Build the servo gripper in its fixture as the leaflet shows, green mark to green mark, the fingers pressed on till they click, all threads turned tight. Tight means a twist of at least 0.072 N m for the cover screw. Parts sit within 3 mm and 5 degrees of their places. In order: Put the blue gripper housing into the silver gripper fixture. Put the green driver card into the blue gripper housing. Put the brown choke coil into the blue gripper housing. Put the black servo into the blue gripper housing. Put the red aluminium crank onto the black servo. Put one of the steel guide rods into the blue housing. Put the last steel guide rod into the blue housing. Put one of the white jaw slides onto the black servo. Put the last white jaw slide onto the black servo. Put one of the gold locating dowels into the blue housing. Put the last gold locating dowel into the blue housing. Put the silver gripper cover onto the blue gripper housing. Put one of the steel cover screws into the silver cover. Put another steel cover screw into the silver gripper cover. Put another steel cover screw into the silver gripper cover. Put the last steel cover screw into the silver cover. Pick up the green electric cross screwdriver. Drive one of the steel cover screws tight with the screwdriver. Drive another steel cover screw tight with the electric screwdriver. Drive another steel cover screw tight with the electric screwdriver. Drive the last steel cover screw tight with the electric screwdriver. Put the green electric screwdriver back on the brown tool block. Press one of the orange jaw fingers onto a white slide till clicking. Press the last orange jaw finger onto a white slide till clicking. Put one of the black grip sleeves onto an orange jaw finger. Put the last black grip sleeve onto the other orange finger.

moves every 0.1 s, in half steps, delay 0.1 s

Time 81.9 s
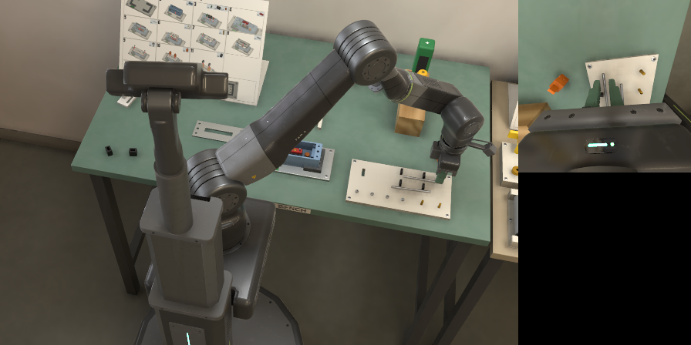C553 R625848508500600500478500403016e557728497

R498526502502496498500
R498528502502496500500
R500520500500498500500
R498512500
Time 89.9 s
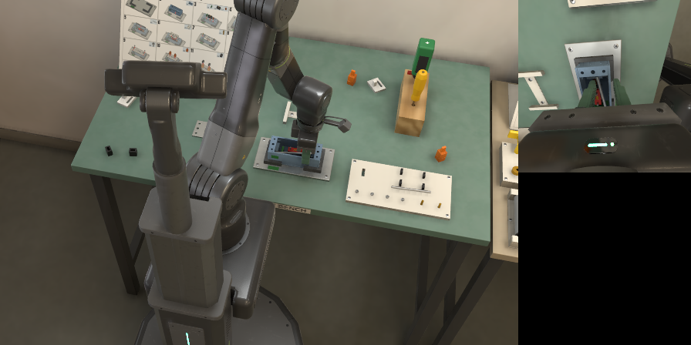C553 R538846521500600500482500402032e508701506

R496500485
hold
hold
hold
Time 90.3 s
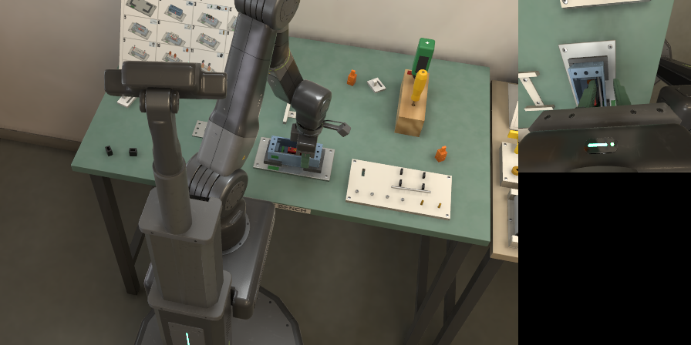C553 R537846520500600500482500402032e508701505

R498484500
R498470500
R498468500
R500474500
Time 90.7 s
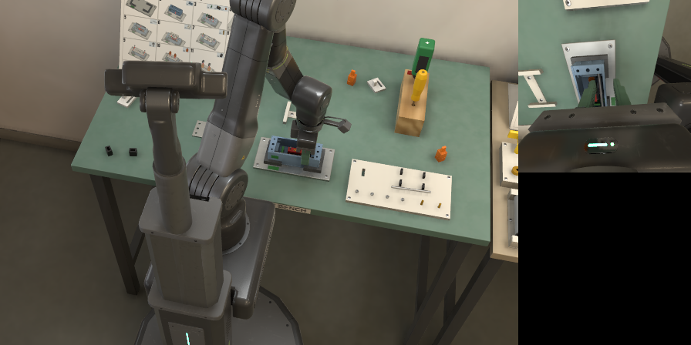C553 R537841520500600500482501402032e505698501

R500484500
hold
hold
hold
R515500496500500500483
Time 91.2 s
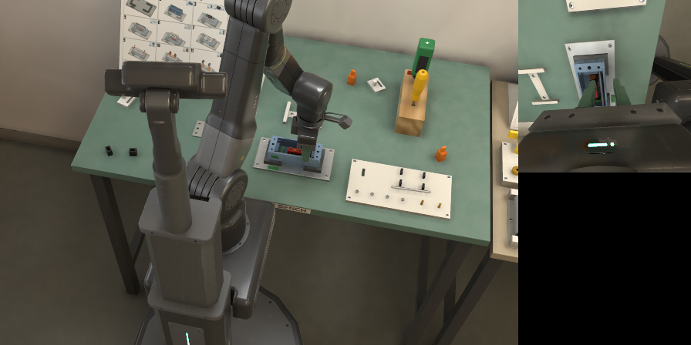C553 R537839520500600500482500402032e503697499

R537500490
R566500482
R588498478
R603498474500498500500
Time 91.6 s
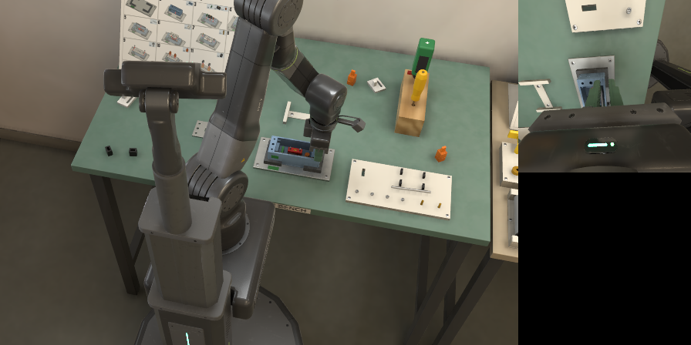C553 R550839517500600501482501402015e511699498

R609500471
R613500470
R613498470498498498500
R613498472
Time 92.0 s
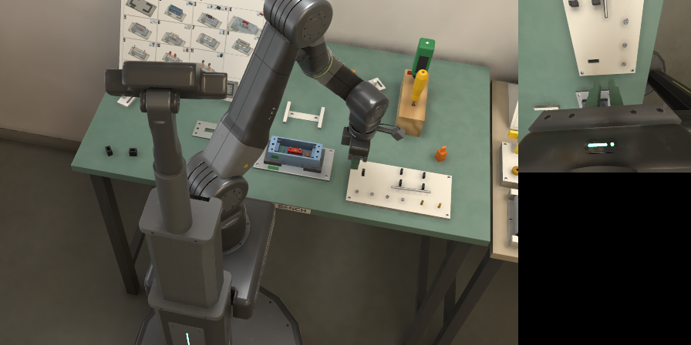C553 R574839510499600500483500401015e525704496

R613500472500498498500
R611504472500498498500
R603510472500498498500
R582522479500498498500
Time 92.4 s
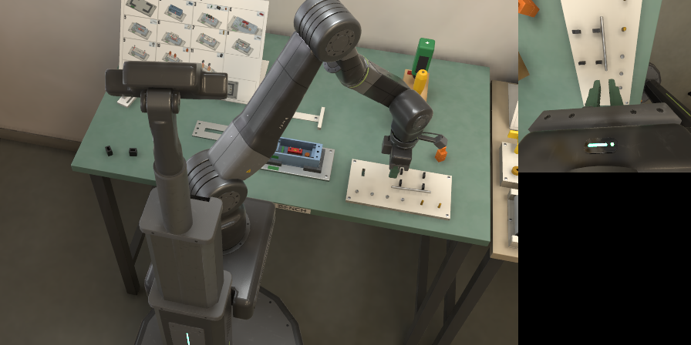C553 R598840504500600500485500401015e539711493

R560534484
R531536491
R510528496
R500514500
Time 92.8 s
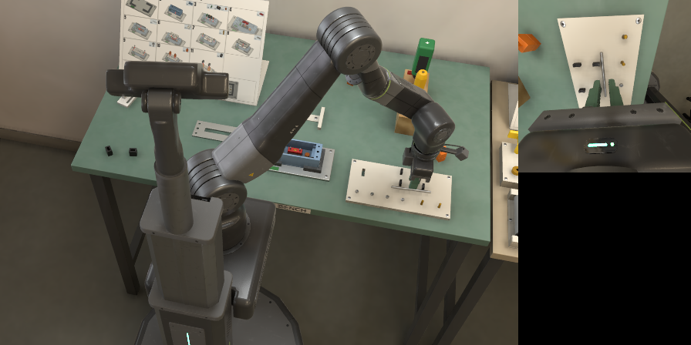C553 R607848502500600500485500401015e548718494

hold
hold
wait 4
R498512502500498500500
R499524504
